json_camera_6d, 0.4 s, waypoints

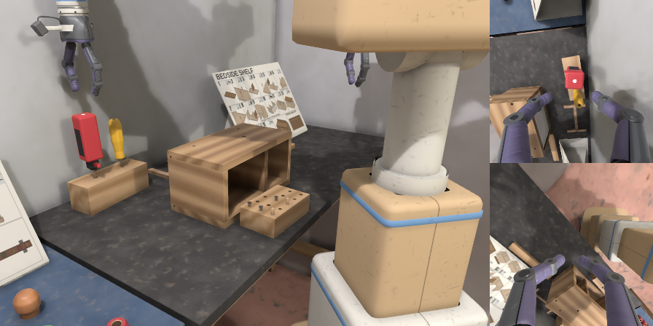R 292 -221 1010, 0 93 36, 20 35 -92, 20, tips 0 -18 146, 0 18 147. L -354 -168 841, 0 94 35, -79 -21 57, 62, tips 0 40 146, 0 -39 147. Base. Camera 430, 0 -93 -36
{"right": {"position": [0.292, -0.221, 1.010], "rotation": [0.980, -0.067, 0.185, 0.197, 0.349, -0.916], "gripper": 0.020, "thumb": [0.000, -0.018, 0.146], "index": [0.000, 0.018, 0.147]}, "left": {"position": [-0.354, -0.168, 0.841], "rotation": [-0.609, 0.281, -0.742, -0.793, -0.212, 0.571], "gripper": 0.062, "thumb": [0.000, 0.040, 0.146], "index": [0.000, -0.039, 0.147]}, "base": [0.000, 0.000, 0.000]}

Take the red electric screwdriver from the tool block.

{"right": {"position": [0.292, -0.221, 1.010], "rotation": [0.980, -0.067, 0.185, 0.197, 0.349, -0.916], "gripper": 0.020, "thumb": [0.000, -0.019, 0.146], "index": [0.000, 0.018, 0.147]}, "left": {"position": [-0.359, -0.149, 0.847], "rotation": [-0.610, 0.281, -0.741, -0.793, -0.213, 0.571], "gripper": 0.063, "thumb": [0.000, 0.041, 0.146], "index": [0.000, -0.039, 0.146]}, "base": [0.000, 0.000, 0.000]}
